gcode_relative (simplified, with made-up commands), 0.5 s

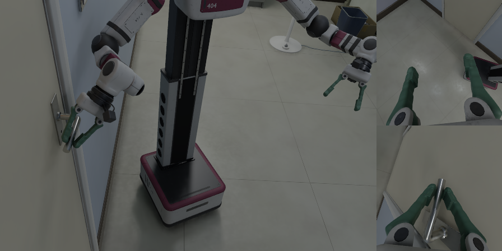R 413 -615 1126, 26 -70 -67, -29 -72 63, 16. L 520 296 1091, 32 -61 -73, -83 -55 10, 100. Camera 1083 -685 1790, -62 39 -68, 45 89 10

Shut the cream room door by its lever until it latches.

T1 G91 G1 X2.4 Y3.4 Z3.7 A-0.7 B-1.5 C0.0 S0.2
T2 G91 G1 X-0.2 Y0.1 Z0.3 A0.0 B0.0 C0.1 S100.0
